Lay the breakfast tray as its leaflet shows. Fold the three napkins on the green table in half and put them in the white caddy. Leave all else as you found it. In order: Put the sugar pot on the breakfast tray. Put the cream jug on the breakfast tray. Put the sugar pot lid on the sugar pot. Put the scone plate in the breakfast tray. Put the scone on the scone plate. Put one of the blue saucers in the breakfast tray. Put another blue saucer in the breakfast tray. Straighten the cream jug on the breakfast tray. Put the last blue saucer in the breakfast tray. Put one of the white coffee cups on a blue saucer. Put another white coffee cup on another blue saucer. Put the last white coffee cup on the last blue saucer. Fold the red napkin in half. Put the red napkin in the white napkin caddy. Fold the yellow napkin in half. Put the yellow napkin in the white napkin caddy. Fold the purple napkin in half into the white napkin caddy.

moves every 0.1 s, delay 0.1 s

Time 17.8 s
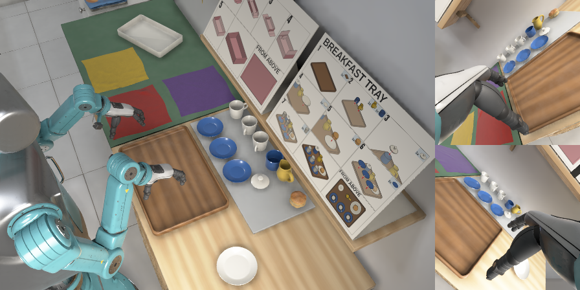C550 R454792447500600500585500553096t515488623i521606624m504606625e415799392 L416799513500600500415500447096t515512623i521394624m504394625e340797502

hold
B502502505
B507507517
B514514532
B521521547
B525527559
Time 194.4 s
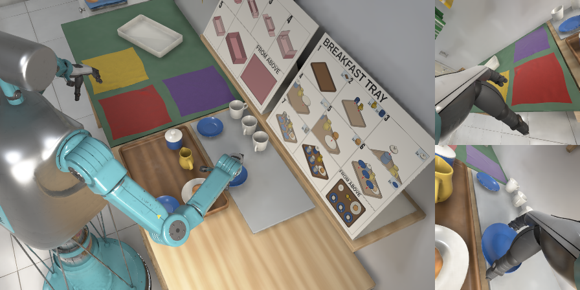C550 R508836491499600503534497594096t516487623i521606624m504604625e462787408 L372799564500600500444500417096t515512623i521394624m504394625e307798524

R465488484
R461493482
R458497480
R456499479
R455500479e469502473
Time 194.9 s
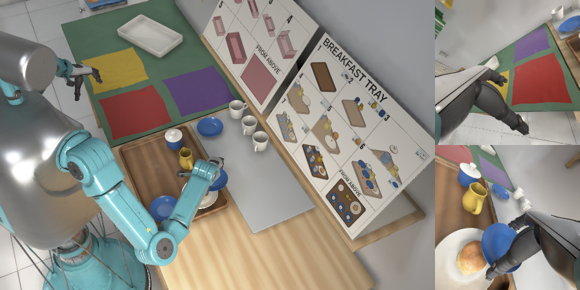C550 R488832482499600503533497594096t516487623i521606624m504604625e454787394 L372799564500600500444500417096t515512623i521394624m504394625e307798524

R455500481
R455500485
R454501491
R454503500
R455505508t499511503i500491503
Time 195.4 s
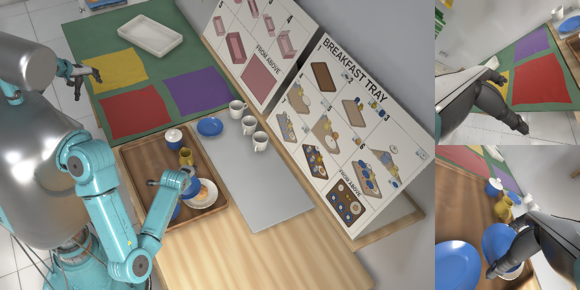C550 R465832475498600503533497594096t516487623i521606624m504604626e438787382 L372799564500600500444500417096t515512623i521394624m504394625e307798524

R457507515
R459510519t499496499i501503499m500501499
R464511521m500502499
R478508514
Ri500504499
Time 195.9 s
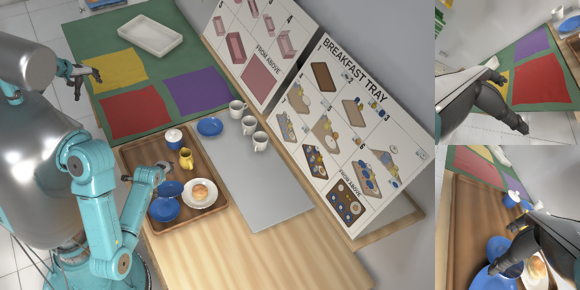C550 R444836483498600503533497594093t515492624i521599626m504602625e422795387 L372799564500600500444500417096t515512623i521394624m504394625e307798524

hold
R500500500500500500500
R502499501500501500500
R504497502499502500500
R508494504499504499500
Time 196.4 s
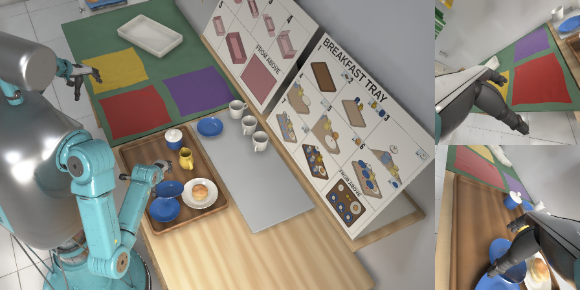C550 R444836483499600503533498594096t515491624i521602625m504602625e421796389 L372799564500600500444500417096t515512623i521394624m504394625e307798524

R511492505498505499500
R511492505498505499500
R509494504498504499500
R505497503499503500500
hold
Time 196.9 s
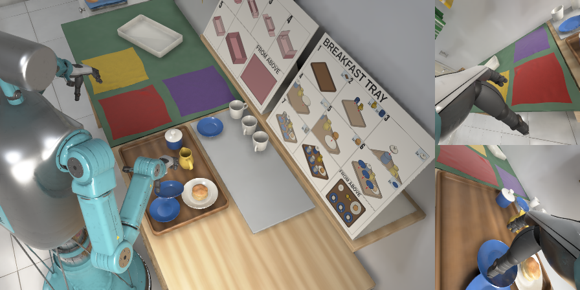C550 R448833485500600500540500592096t515491624i521602625m504602625e422798394 L372799564500600500444500417096t515512623i521394624m504394625e307798524

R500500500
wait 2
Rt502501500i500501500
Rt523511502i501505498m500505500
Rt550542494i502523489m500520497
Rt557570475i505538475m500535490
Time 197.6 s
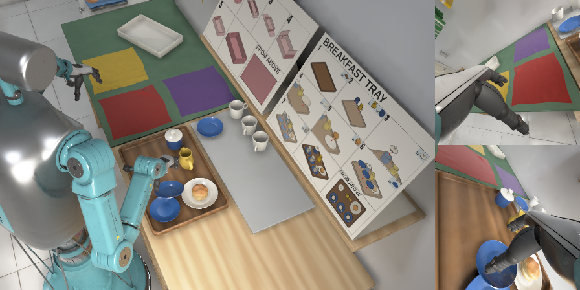C550 R449833486500600500541500591093t528497625i522604625m504606625e422798395 L372799564500600500444500417096t515512623i521394624m504394625e307798524

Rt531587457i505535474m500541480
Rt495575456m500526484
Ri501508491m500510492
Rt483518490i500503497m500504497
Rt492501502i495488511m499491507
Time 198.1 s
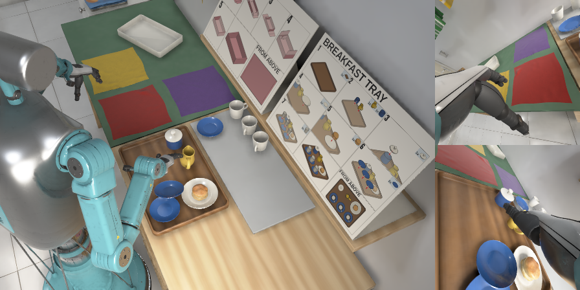C550 R449833486500600500541500591029t563599576i526639602m504648608e422798395 L372799564500600500444500417096t515512623i521394624m504394625e307798524

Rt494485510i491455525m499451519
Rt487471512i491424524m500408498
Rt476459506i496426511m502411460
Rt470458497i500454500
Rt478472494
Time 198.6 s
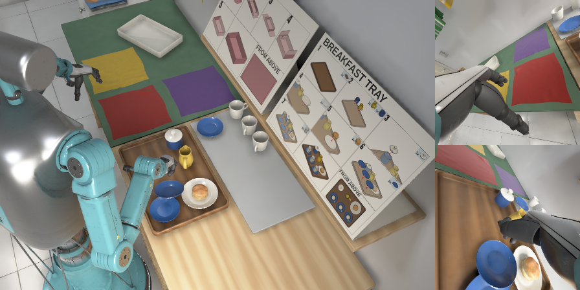C550 R449833486500600500541500591000t540568588i516562628m505549594e422798395 L372799564500600500444500417096t515512623i521394624m504394625e307798524

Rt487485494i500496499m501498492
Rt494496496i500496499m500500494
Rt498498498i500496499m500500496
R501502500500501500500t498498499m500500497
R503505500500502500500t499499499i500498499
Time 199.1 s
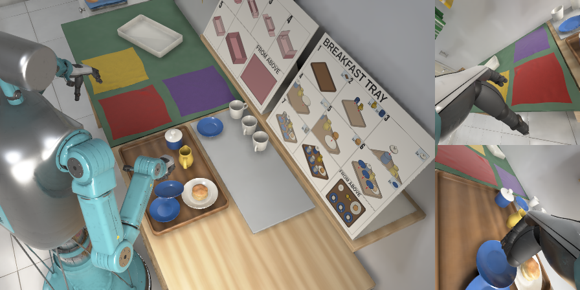C550 R449833486500600500541500591000t523546582i517550625m506544575e422798395 L372799564500600500444500417096t515512623i521394624m504394625e307798524

R504509501500504500500
R504512501500505499500
R504513501500505499500i500499500
R503513501i500500501
R503512500500502500500i500499500
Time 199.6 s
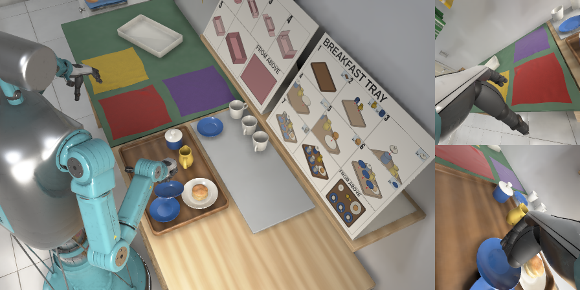C550 R451838486500600500548500588000t521545581i517548625m506544574e419799396 L372799564500600500444500417096t515512623i521394624m504394625e307798524

R501510500
R500507500
R500504501
R500502500
hold
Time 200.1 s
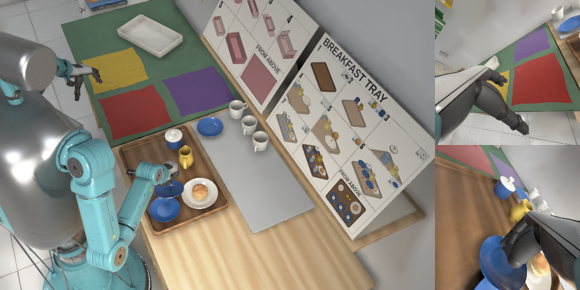C550 R451842486500600500549500587000t521545581i517547624m506544574e418799396 L372799564500600500444500417096t515512623i521394624m504394625e307798524

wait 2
R500501500
hold
R500502500
hold
R500502500
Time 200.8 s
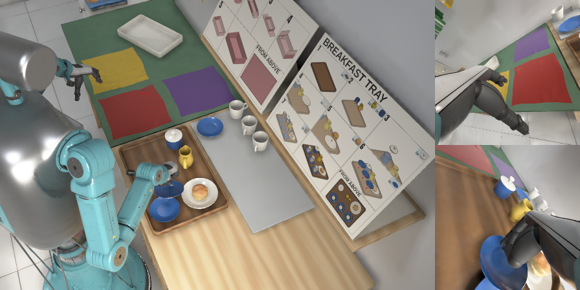C550 R451842486500600500549500587000t521545581i517547624m506544574e418799396 L372799564500600500444500417096t515512623i521394624m504394625e307798524

R500502500
R500502500
R500502500i500501500
R500503500
hold
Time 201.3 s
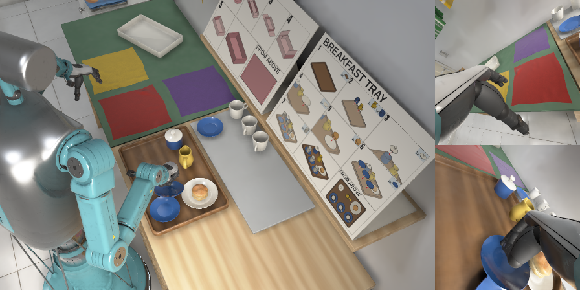C550 R451843486500600500549500587000t521545581i517547624m506544574e418799396 L372799564500600500444500417096t515512623i521394624m504394625e307798524

R500503500
R500500500
hold
Ri499503501
hold
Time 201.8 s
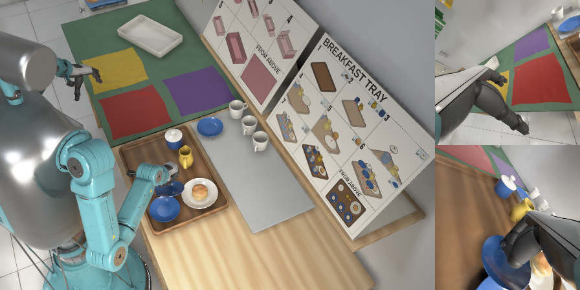C550 R451843486500600500549500587000t521544581i518546624m506544574e418799396 L372799564500600500444500417096t515512623i521394624m504394625e307798524

Ri499504501
hold
Ri499504501
hold
Ri499505502
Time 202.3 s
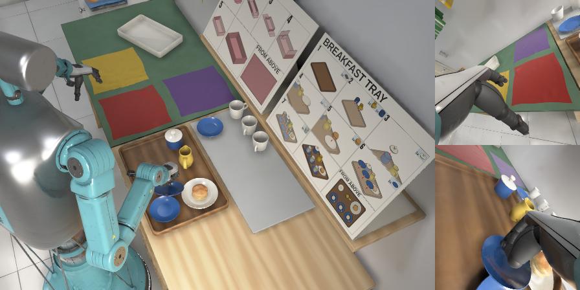C550 R451843486500600500549500587000t521544581i517547624m506544574e418799396 L372799564500600500444500417096t515512623i521394624m504394625e307798524

R500501500
R500502500
R500503500i499503501
Ri500502501
R499503500
R498502501i499504501
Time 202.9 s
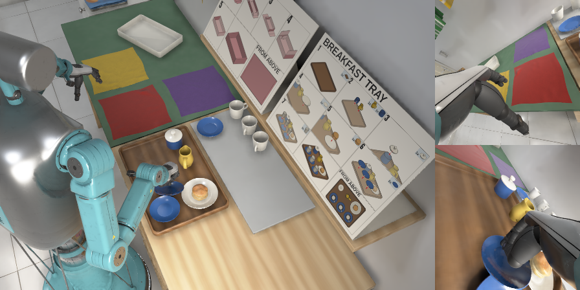C550 R451843486501600500549500587000t522545581i517547624m506544574e418799396 L372799564500600500444500417096t515512623i521394624m504394625e307798524

R496502502
R494502503i499503501
R493502504i499505502
R493502504
R492502504i500502501
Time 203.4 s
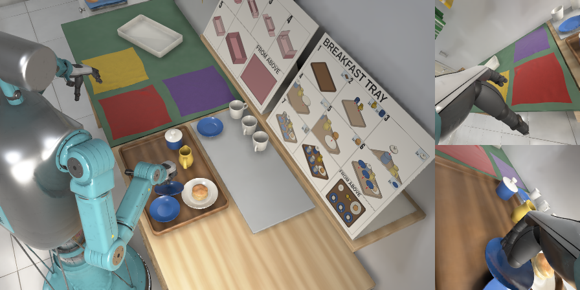C550 R450843487501600500549500587000t522545581i517549625m506544574e416800397 L372799564500600500444500417096t515512623i521394624m504394625e307798524

R492502505i500501500
R491502505i500499500
R492502504i500501500
R492502504i499500500
R492502504i499502501
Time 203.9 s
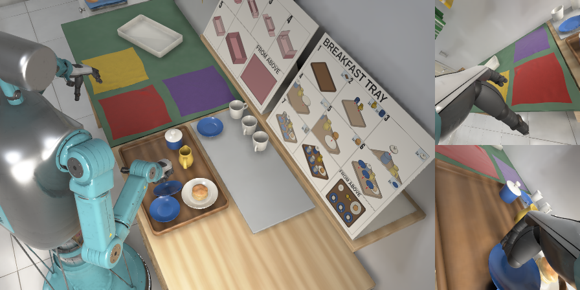C550 R446843490501600500549500587000t522545581i517550625m506544574e413800399 L372799564500600500444500417096t515512623i521394624m504394625e307798524

R492502503i499503501
R492501502i500499500
R492500502i501496499
R492500502i501497499
R492501501i500498499
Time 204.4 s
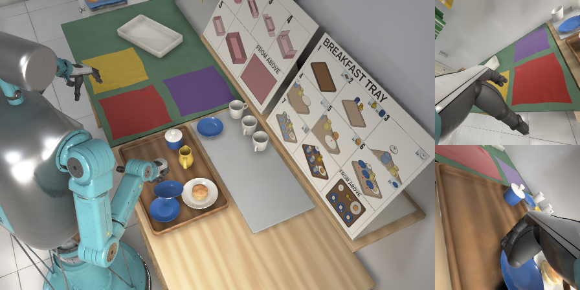C550 R442844491500600500549500587000t522545581i517550625m506544574e410800400 L372799564500600500444500417096t515512623i521394624m504394625e307798524

R492502500
R491502500
R491502500
R492502500
R492502500
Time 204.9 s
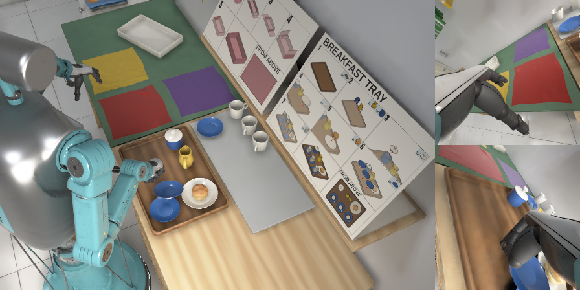C550 R437845491501600500549500587000t521544581i517546624m506544574e407800400 L372799564500600500444500417096t515512623i521394624m504394625e307798524

R491502500
R490501501
R490501501
R491502500
R492502500
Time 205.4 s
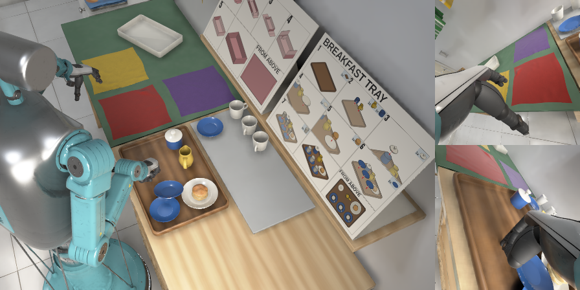C550 R433845492501600500549500587000t521544581i517546624m506544574e404800400 L372799564500600500444500417096t515512623i521394624m504394625e307798524

R491501500
R491501501i500502501
R493501501
R496502500i499504501
R497502500
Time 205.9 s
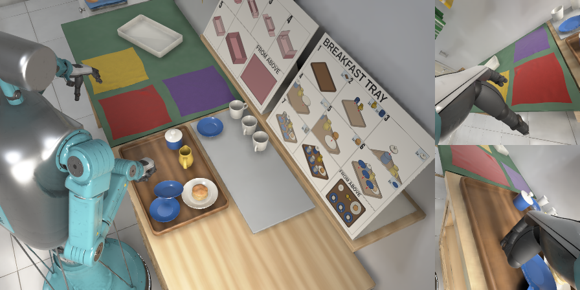C550 R430844492501600500549500587000t521544581i517547624m506544574e401799400 L372799564500600500444500417096t515512623i521394624m504394625e307798524

hold
Ri499504501
Ri499505501
hold
R500500500
R500499500i499506502
R500498500e507501498
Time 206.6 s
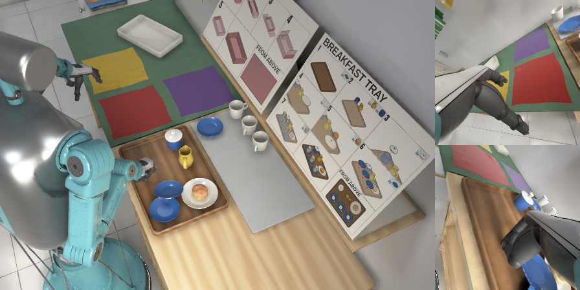C550 R429844492500600500549500587000t521544581i517548624m506544574e400799400 L372799564500600500444500417096t515512623i521394624m504394625e307798524

R501494499i499504501e511501496
R502490499i500500499e513501496
R503485497502499500500i501496499e518500492
R505483494502497500500i501496499e525498487
R507481491503496499500i500498500e526496484
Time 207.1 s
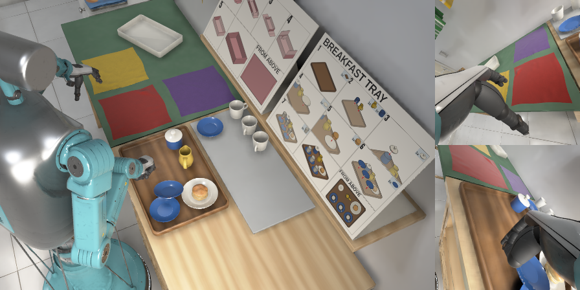C550 R430840491501600501548498588000t522545581i517550625m506544574e406799398 L372799564500600500444500417096t515512623i521394624m504394625e307798524

R508480490503495498500i500499500e521494483
R507483491503495499500
R506487493502497499500i500499500
R503493496501498499500
hold
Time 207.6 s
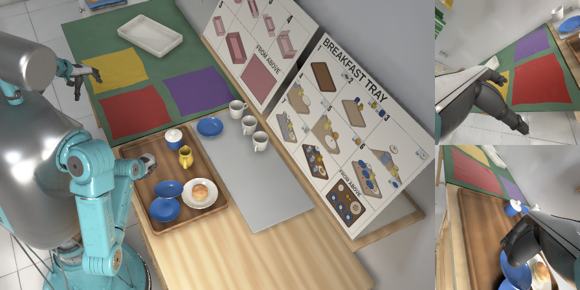C550 R433831487502600506542493591000t522545581i517548625m506544574e416797391 L372799564500600500444500417096t515512623i521394624m504394625e307798524

hold
R501500500
Rt499500504i499506502m500500502
Rt498496522i498518504m499502516
Rt496476540i501541504m498514536
Rt495452538i503548500m498545546
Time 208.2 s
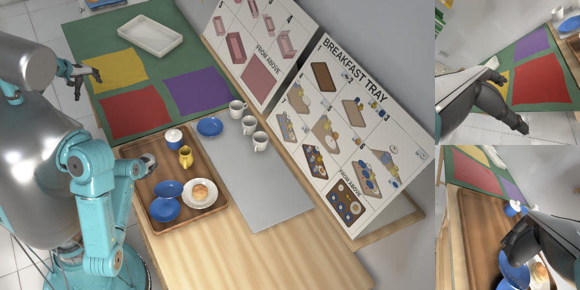C550 R434831487503600506541493591000t521545583i517550625m506543576e416796390 L372799564500600500444500417096t515512623i521394624m504394625e307798524

Rt496449520i502538497m499558533
Rt498469504i504518497m500548514
Rt499486498i503510497m500521502
Rt500493498m500508499
hold
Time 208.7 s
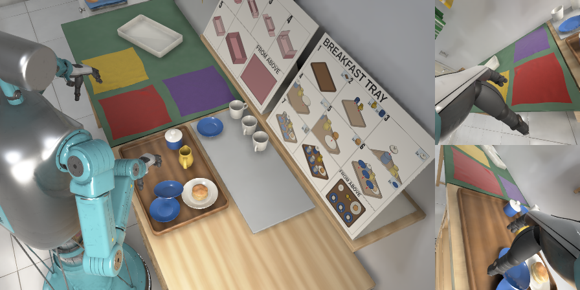C550 R434831487503600506541493591096t515492624i520602625m504603626e416796390 L372799564500600500444500417096t515512623i521394624m504394625e307798524

Rt500498499
Rt499504501i500501500m500499500
R500500499501500500500t500511502i500496500m500493500
R501499497502499500500t500516501i500490500m500488500
R504499493503498499500t500514501i500489500m500488500
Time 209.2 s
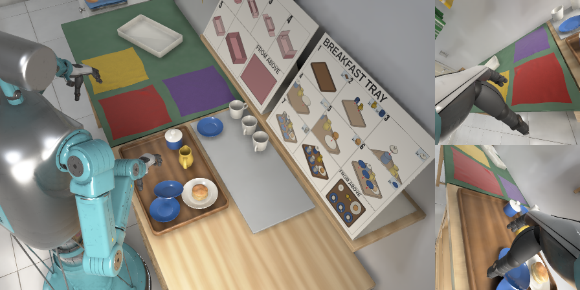C550 R434831487503600507541493591095t515492624i521601626m504604625e416796390 L372799564500600500444500417096t515512623i521394624m504394625e307798524

R506498489505497498500t500510499i500490499m500488500
R507498486506496497500t500511500i500490500m500488500
R507497486506496497500t500513500i500489500m500488500
R507497486506496498500t500513500i500488500m500488500
R507498485507495498500t500510500i500488500m500488500
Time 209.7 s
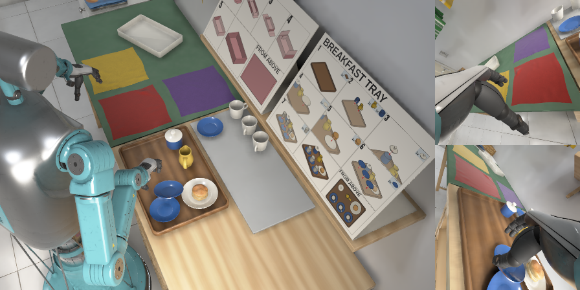C550 R437830482506599515535484592056t515513624i521583626m504584625e420789379 L372799564500600500444500417096t515512623i521394624m504394625e307798524

R507498485507495498500t500508500i500489500m500488500
R508498485507496497500t500501500i500498500m500499500
R508497485507496498500t500498500i500499500m500499500
R507497485507495498500t500502500i500498500m500497500
R508498486507495498500t500504499i500495499m500497499
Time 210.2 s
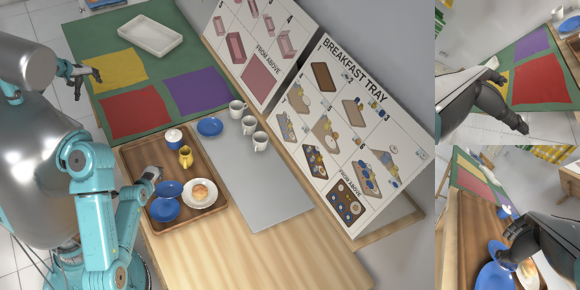C550 R440828474508596528527471592036t515522625i521572626m504573625e426777367 L372799564500600500444500417096t515512623i521394624m504394625e307798524

R508500486507496498500t500501500i500499500m500499500
R507501488507496498500t500501500i500499500m500499500
R506503489507496498500t500505499i500497499m500498500
R506504490508496498500t500499500i500499500m500501500
R506505490508497498500t500500501i500501500m500499500
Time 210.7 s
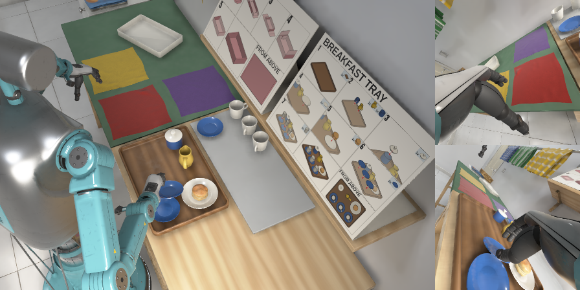C550 R444828468508591540518459589028t515525624i521568625m504569625e429767361 L372799564500600500444500417096t515512623i521394624m504394625e307798524

R507505491508497498500t500499501
R506505491508497499500m500499500
R506505491508497499500
R505505492507497499500
R504506496505497499500
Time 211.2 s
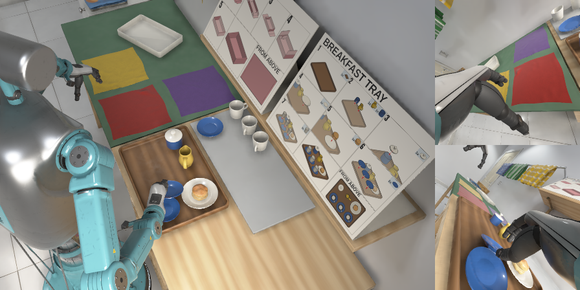C550 R447830464507584554512446583028t515525625i521568625m504568625e430764359 L372799564500600500444500417096t515512623i521394624m504394625e307798524

R502506499503498500500
R501506501
R500504501501500500500
R500502501
hold
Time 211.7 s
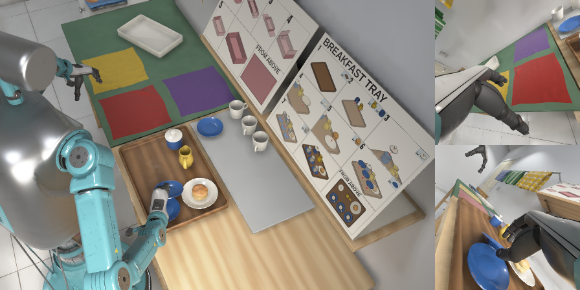C550 R448832463506581559509441580028t515525625i521568625m504568625e431766360 L372799564500600500444500417096t515512623i521394624m504394625e307798524

hold
R500501501
R500503502
R501505504
R501506505
R501507506499500500500
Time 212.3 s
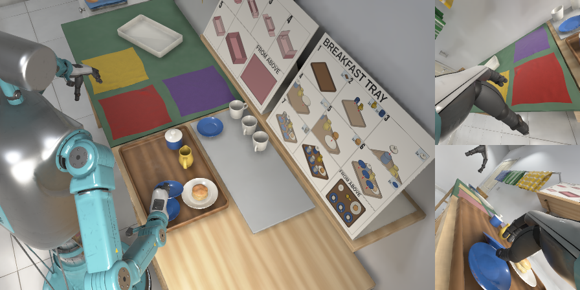C550 R449834464506580559509441580028t515525625i521568625m504568625e431767361 L372799564500600500444500417096t515512623i521394624m504394625e307798524

R501507507
R502508507
R501507506
R501505504
R501503503
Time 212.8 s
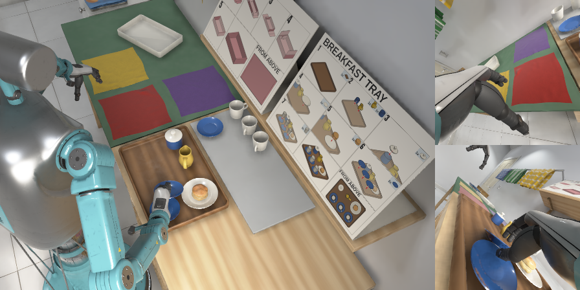C550 R449837468506581558509441580028t515525625i521568625m504568625e432771364 L372799564500600500444500417096t515512623i521394624m504394625e307798524

hold
hold
hold
Rt500507499i500496500m500495500
hold
Rt500506500i500496500m500495500
